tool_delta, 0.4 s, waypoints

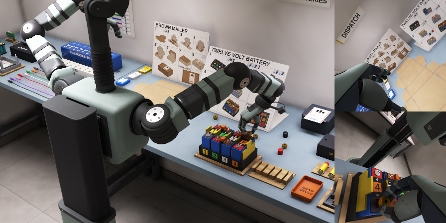R 266 960 1480, -1 100 0, -99 -1 -16, 14, tips 11 26 104, 20 52 105, 5 52 105, -9 36 47. L -279 687 1844, 0 100 0, -63 0 -78, 81, tips 13 10 103, 18 -89 104, 3 -89 105, -11 -90 102. Base. Camera 1087, -3 50 87, 100 6 0

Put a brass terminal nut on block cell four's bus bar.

R503499501501499607486t504516495i499492497m500492497r500500500 L501500500 B500500500
